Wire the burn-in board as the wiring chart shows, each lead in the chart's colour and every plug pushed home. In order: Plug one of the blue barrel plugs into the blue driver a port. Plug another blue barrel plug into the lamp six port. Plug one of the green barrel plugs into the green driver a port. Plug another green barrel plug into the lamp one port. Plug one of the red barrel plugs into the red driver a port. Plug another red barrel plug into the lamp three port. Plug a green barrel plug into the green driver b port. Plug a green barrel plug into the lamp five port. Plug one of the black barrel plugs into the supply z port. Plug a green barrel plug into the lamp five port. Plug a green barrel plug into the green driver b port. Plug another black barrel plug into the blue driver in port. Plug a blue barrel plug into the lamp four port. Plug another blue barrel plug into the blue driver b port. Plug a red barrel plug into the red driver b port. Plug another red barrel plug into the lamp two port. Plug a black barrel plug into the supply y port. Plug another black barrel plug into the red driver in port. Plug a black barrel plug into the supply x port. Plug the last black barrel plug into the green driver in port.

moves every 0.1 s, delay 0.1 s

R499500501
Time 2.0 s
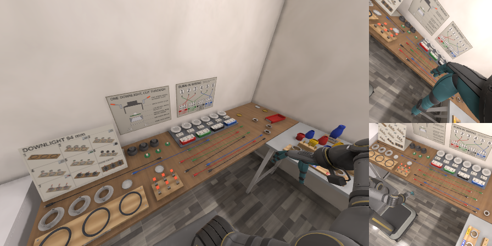C534 R597601321500600500458500591081t513490603i518589604m503590605e548558252

Rm500499500
Ri498500500m500484499
Ri496500500m500463488
Ri496500500m501453468
Ri497500500m502464463
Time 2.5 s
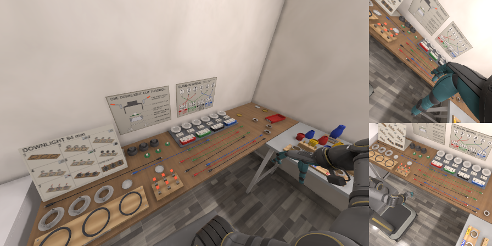C534 R597601321500600500458500591073t513490603i515589604m503562599e548558252

Rm501484473
Rm501496488
Rm500499494
Rm500500496
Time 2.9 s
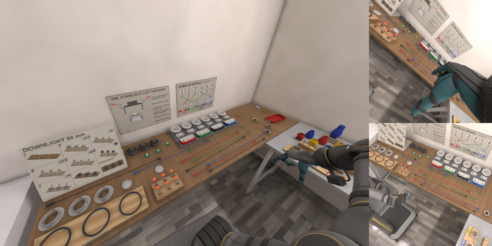C534 R597601321500600500458500591061t513490603i513589604m505537566e548558252

R500497501m500500497
R500490501e500491501
R500481501e500482501
R500473502e500474500
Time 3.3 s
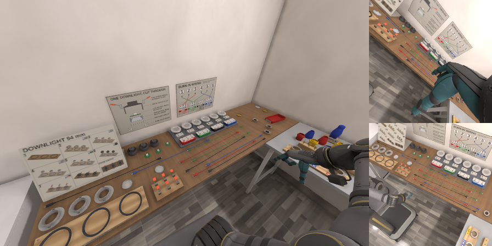C534 R597599321500600500458500591061t513489603i513589604m505537563e548558252

R499471502e500471500
R499474501e500472499
R499483501e500480499
hold
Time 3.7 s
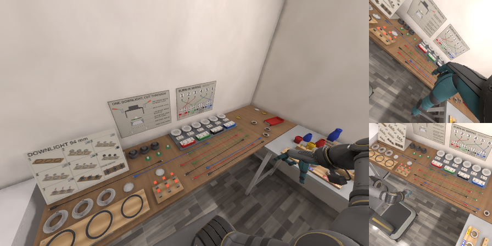C534 R596598322500600500458500591061t513489603i513589604m505537563e547557254

hold
hold
hold
B500499500
B501494501
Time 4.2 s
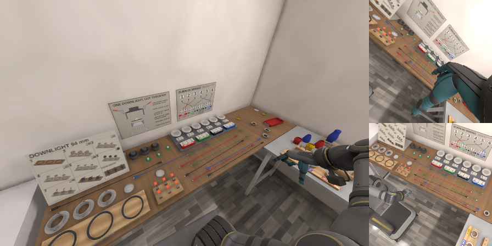C534 R595600319500600500460500592061t513489603i513589604m505537563e544557252

B502487502
B503478502
B504470503
B506462504
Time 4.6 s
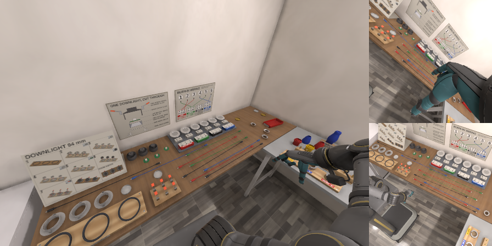C534 R600599321500600500458500591061t513489603i513589604m505537563e551557251

B507455505
B507449506
B508443506
B509438507
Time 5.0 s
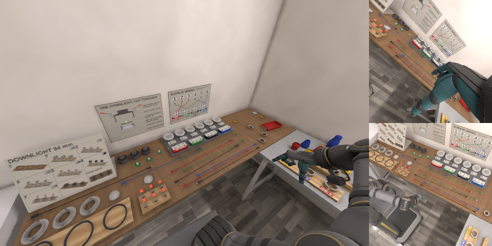C535 R598602324500600500457500590061t513489603i513589604m505537563e547560254

B510434507
B510431508
B511428508
B511427508
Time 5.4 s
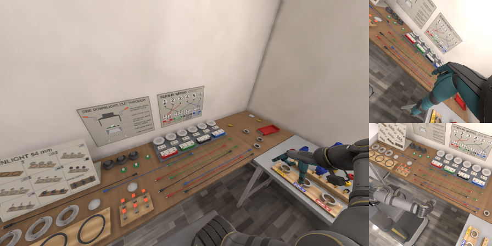C535 R597602319500600500459500591061t513489603i513589604m505537563e545559249

B511427508
B511427508
B510428508
B510431508
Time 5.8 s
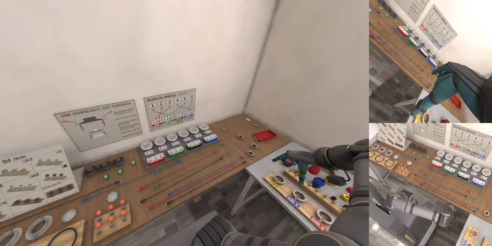C535 R601602322500600500458500591061t513489603i513589604m505537563e549560251

B510434507
B509438507
B508443506
B507450506
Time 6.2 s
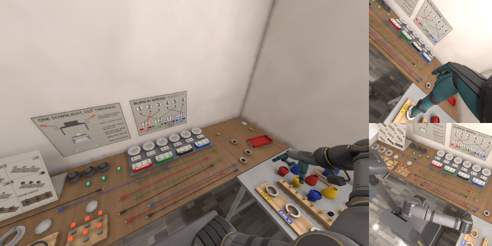C534 R598600322500600500458500591061t513489603i513589604m505537563e547558251

B507456505
B506463504
B504471503
B503479502
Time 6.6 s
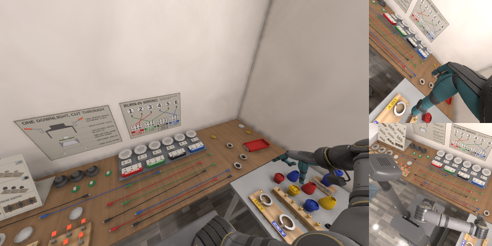C534 R598599321500600500458500591061t513489603i513589604m505537563e548556251

B502487501
hold
hold
hold
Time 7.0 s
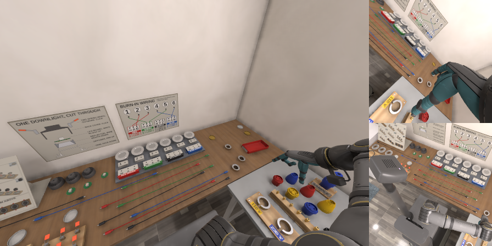C535 R597604317500600500458500591061t513489603i513589604m505537563e548561248

hold
hold
hold
R498499505
R494499513498500499500
